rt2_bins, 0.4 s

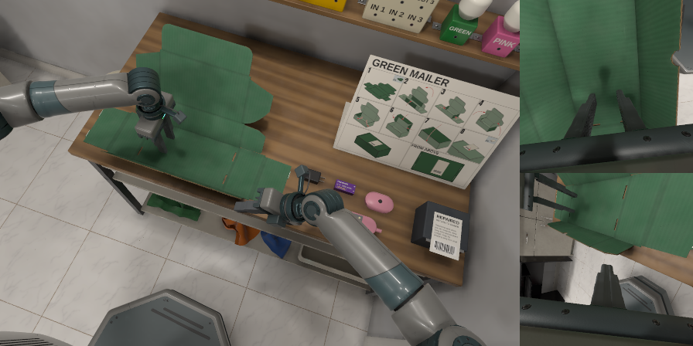R 532 -86 811, -7 71 -70, 17 -69 -71, 0. L 638 210 760, -1 0 -100, -100 -10 0, 40. Base. Camera 280 -209 1659, 39 13 -91, 41 -91 5

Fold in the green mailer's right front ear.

0 134 141 95 137 136 121 254 128 128 109 128 128 128 174 128 128 128
